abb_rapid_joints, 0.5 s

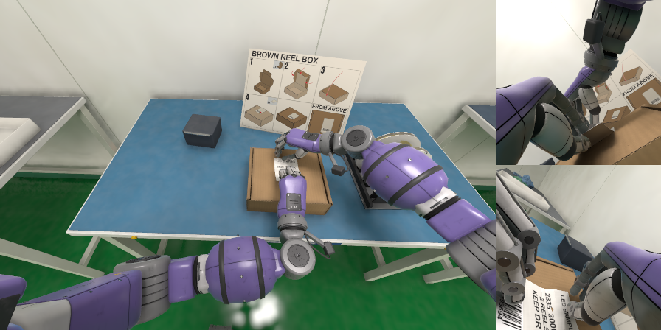R joints 63 35 -52 78 100 -42 -57, 561 -58 92, 17 37 -91, 38 83 41, 9, tips 16 37 124, 21 61 126, 4 61 125, -12 61 121. L joints 41 7 -76 93 -70 -79 88, 464 -79 103, 82 6 -58, -58 -2 -82, 3, tips 16 -37 124, 21 -55 125, 4 -55 125, -12 -51 121. Torso joints 473. Base. Camera 139 9 556, 62 7 -78, 11 -99 0
T_ROB_R: MoveAbsJ [63.4,35.0,-52.1,78.2,100.2,-41.7,-57.1], vmax, fine, tool0;
T_ROB_R: g_MoveTo 8.9;
T_ROB_R: Set_thumb [16.4,36.8,123.9];
T_ROB_R: Set_index [21.0,60.7,125.5];
T_ROB_R: Set_middle [3.9,60.6,125.3];
T_ROB_R: Set_ring [-12.3,61.1,121.2];
T_ROB_L: MoveAbsJ [41.3,6.6,-76.5,92.9,-70.0,-79.3,87.9], vmax, fine, tool0;
T_ROB_L: g_MoveTo 2.9;
T_ROB_L: Set_thumb [15.8,-36.6,124.0];
T_ROB_L: Set_index [21.4,-54.5,125.0];
T_ROB_L: Set_middle [4.2,-54.6,124.6];
T_ROB_L: Set_ring [-11.9,-50.6,121.1];
Set_torso [472.6];
Set_base [0.0,0.0,0.0];

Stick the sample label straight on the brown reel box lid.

T_ROB_R: MoveAbsJ [62.9,34.6,-52.0,77.1,100.3,-41.6,-58.7], vmax, fine, tool0;
T_ROB_R: g_MoveTo 32.1;
T_ROB_R: Set_thumb [2.3,12.9,125.1];
T_ROB_R: Set_index [21.0,61.0,125.2];
T_ROB_R: Set_middle [3.9,60.2,124.8];
T_ROB_R: Set_ring [-12.3,61.1,121.3];
T_ROB_L: MoveAbsJ [40.3,4.9,-68.8,104.0,-48.9,-82.4,69.9], vmax, fine, tool0;
T_ROB_L: g_MoveTo 20.8;
T_ROB_L: Set_thumb [14.9,-26.3,124.1];
T_ROB_L: Set_index [21.4,-61.0,125.0];
T_ROB_L: Set_middle [4.2,-61.9,125.5];
T_ROB_L: Set_ring [-11.9,-62.8,122.0];
Set_torso [471.7];
